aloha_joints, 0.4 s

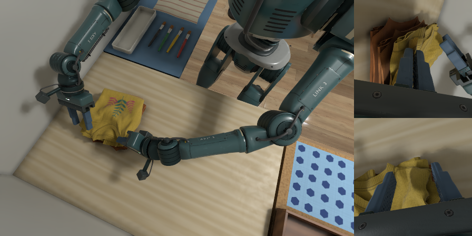R joints 72 34 -75 52 -90 52 -5, 690 -242 90, 45 35 -82, 34 -92 -21, 53. L joints 62 6 -72 48 -75 34 -144, 637 -98 79, 34 -79 -51, 20 -46 86, 3. Torso joints 399. Base. Camera 631 146 684, -29 -25 -93, -68 74 1
[1.090, 0.103, -1.258, 0.836, -1.308, 0.589, -2.517, 0.03, 1.250, 0.591, -1.304, 0.915, -1.574, 0.916, -0.085, 0.48, 0.399, 0.000, 0.000, 0.000]

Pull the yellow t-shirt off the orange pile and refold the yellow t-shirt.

[1.089, 0.104, -1.257, 0.836, -1.307, 0.589, -2.518, 0.00, 1.232, 0.601, -1.330, 0.960, -1.640, 0.840, -0.044, 0.48, 0.399, 0.000, 0.000, 0.000]
